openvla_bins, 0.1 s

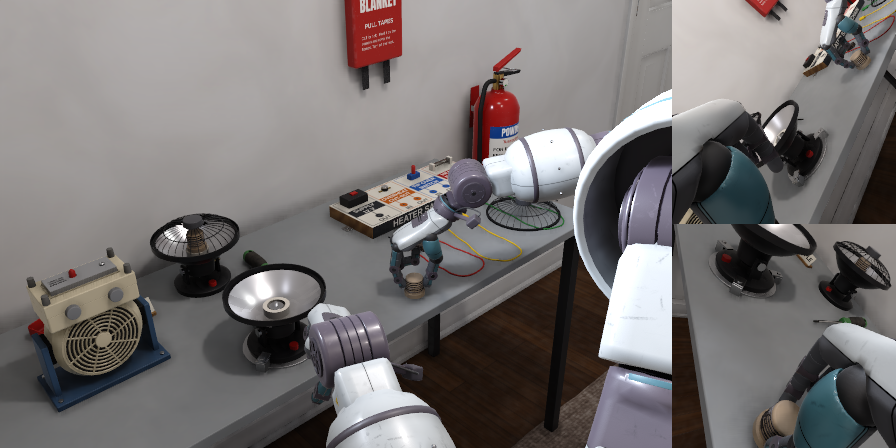R 173 123 1520, 5 88 47, -100 2 8, 18, tips 21 31 153, 23 83 155, 9 54 81. L -28 226 1081, -26 69 68, 6 71 -70, 46, tips 22 -12 153, 21 -103 155, 9 -54 93. Base. Camera 1632, -6 -88 -47

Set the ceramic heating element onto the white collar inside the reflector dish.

125 118 119 126 122 127 6 128 128 128 128 128 128 128 128 128 128 128 128 128 128 128 99 128 128 128 128 128 128 128 128 128 128 128 128
